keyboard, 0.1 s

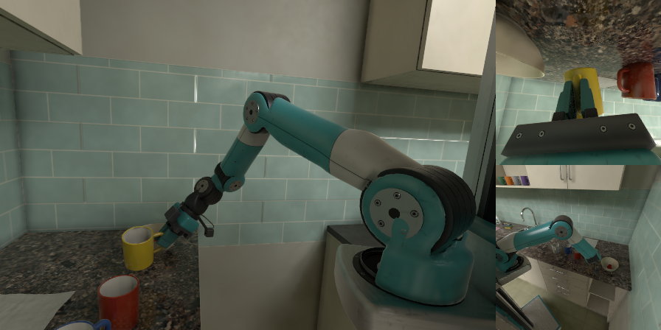R -224 340 678, -63 74 -24, 56 21 -80, 11. Camera 440, 1 16 99, 100 -5 0

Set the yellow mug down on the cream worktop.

> d1 f11 s4 k3 l1 x11
